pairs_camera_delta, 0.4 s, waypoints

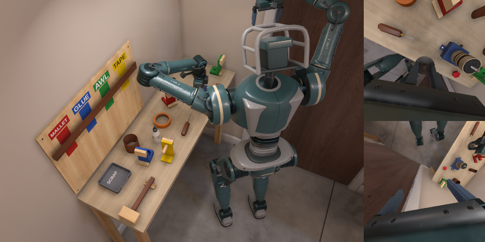R 400 -481 1510, 4 61 79, -97 21 -10, 110. L 96 -159 1707, 5 60 80, 19 -79 58, 27. Base. Camera 1421, -4 -61 -79

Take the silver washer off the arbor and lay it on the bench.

R: position x=+0 y=+0 z=+0 | L: position x=+4 y=+62 z=+75 rotation rx=-0.3 ry=-0.3 rz=+0.2 grip=-15 | base forward=+0 left=+0 turn_left=+0.0
